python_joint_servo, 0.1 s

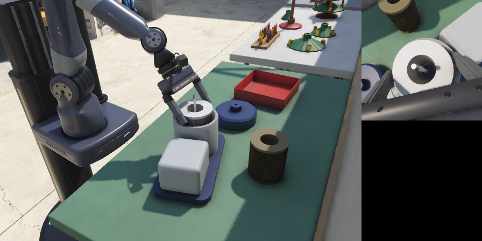R joints -24 11 114 -32 25 -131, 463 122 153, 59 1 -81, 0 -100 -1, 110. Torso joints 412. Camera 903 -473 605, -54 64 -55, 79 61 -6
arm.servo_j([-0.411, 0.185, 1.991, -0.559, 0.436, -2.280])
arm.gripper.move(0.110)
torso.move(0.412)

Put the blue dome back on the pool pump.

arm.servo_j([-0.411, 0.177, 1.986, -0.543, 0.448, -2.298])
